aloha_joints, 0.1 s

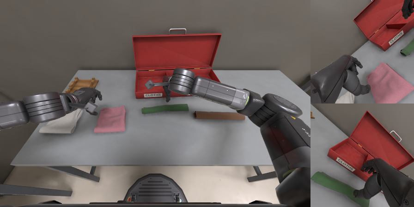R joints 72 30 -73 113 34 -89 70, 498 -56 980, 14 1 -99, 99 9 14, 69, tips 15 5 124, 21 89 125, 4 89 125, -13 89 122, -27 89 109. L joints 108 77 -115 139 38 -60 75, 409 260 991, 21 -2 -98, -98 6 -21, 40, tips 15 -9 124, 15 -84 125, 6 -44 74, -10 -40 66, -21 -39 59. Torso joints 311. Base. Head 0 49. Camera 83 2 1397, 64 0 -77, 0 -100 0
[1.880, 1.340, -2.006, 2.430, 0.660, -1.054, 1.310, 0.41, 0.015, -0.009, 0.124, 0.015, -0.084, 0.125, 0.006, -0.044, 0.074, -0.010, -0.040, 0.066, -0.021, -0.039, 0.059, 1.248, 0.521, -1.268, 1.981, 0.588, -1.548, 1.217, 0.72, 0.015, 0.005, 0.124, 0.021, 0.089, 0.125, 0.004, 0.089, 0.125, -0.013, 0.089, 0.122, -0.027, 0.089, 0.109, 0.311, 0.000, 0.000, 0.000, 0.000, 0.849]

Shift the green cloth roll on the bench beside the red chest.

[1.880, 1.339, -2.006, 2.430, 0.660, -1.054, 1.310, 0.42, 0.015, -0.009, 0.124, 0.015, -0.084, 0.125, 0.006, -0.043, 0.074, -0.010, -0.040, 0.065, -0.021, -0.039, 0.059, 1.199, 0.519, -1.289, 1.979, 0.567, -1.528, 1.225, 0.72, 0.015, 0.005, 0.124, 0.021, 0.089, 0.125, 0.004, 0.089, 0.125, -0.013, 0.090, 0.122, -0.027, 0.091, 0.108, 0.311, 0.000, 0.000, 0.000, 0.000, 0.849]
